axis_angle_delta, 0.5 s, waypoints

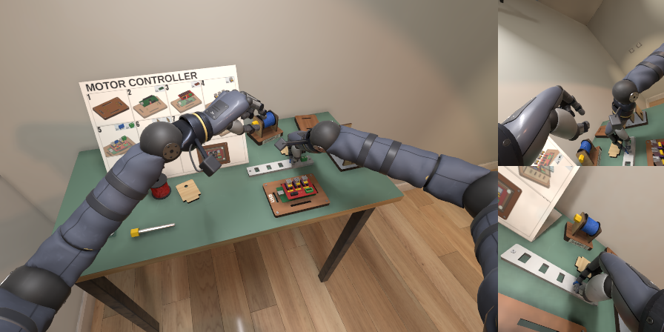R 633 -284 26, 9 -1 -100, 100 -3 9, 0, tips 15 40 124, 16 55 125, 6 44 70, -10 40 61, -21 39 56. L 563 -146 242, 35 -68 -65, -29 57 -76, 5, tips 15 -32 124, 15 -62 126, 6 -44 74, -10 -40 66, -21 -39 60. Base. Head -14 46. Camera 129 -19 558, 68 -16 -71, -23 -97 0

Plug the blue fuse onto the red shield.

right position: -3.3 1.2 5.3; thumb: 0.1 1.1 -0.4; index: 0.1 -1.0 -0.4; middle: 0.0 0.0 -0.4; ring: 0.0 0.1 -0.4; little: 0.0 0.0 -0.3
left gripper: 0.5; thumb: 0.0 0.0 0.0; index: 0.0 0.0 0.0; middle: 0.0 0.1 0.0; ring: 0.0 0.1 0.1; little: 0.0 0.0 0.0
base: 0.0 0.0 0.0
